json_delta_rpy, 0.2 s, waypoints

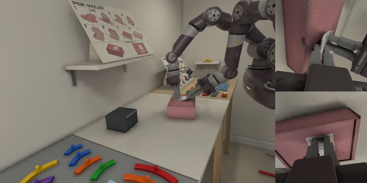R 469 -40 883, -13 -1 -99, 6 -100 0, 16. L 398 -44 891, 82 6 -57, 57 4 82, 9. Base. Camera 300 879 1181, 40 -88 -27, -92 -39 -8

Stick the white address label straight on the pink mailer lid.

{"right": {"position": {"x": -0.1, "y": -0.4, "z": -4.2}, "rotation": {"roll": 0.1, "pitch": 0.1, "yaw": 0.0}}, "left": {"position": {"x": 0.6, "y": 0.3, "z": 0.7}, "rotation": {"roll": 0.0, "pitch": 0.2, "yaw": -0.1}, "grip": 0.10}, "base": {"forward": 0.0, "left": 0.3, "turn_left": 0.0}}
